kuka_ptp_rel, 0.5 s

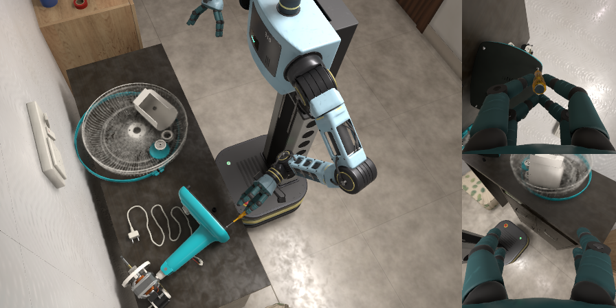R joints -54 -3 65 131 -94 92 -173, 157 -390 994, 49 41 -77, 63 -77 -1, 112, tips 19 -66 131, 19 66 131, -19 66 131, -19 -66 131. L joints -22 62 -58 112 -74 -85 -23, 308 355 925, 92 37 -14, -4 45 89, 7, tips 18 11 131, 19 -12 130, -19 -5 130, -19 4 130. Torso joints 836. Camera 596 772 2234, -22 -42 -88, -92 39 4

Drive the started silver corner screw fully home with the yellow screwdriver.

L: PTP_REL {A1 3.08, A2 -1.20, A3 -3.17, A4 -1.78, A5 0.58, A6 -0.79, A7 -61.98}
L: GRIP(0.0)
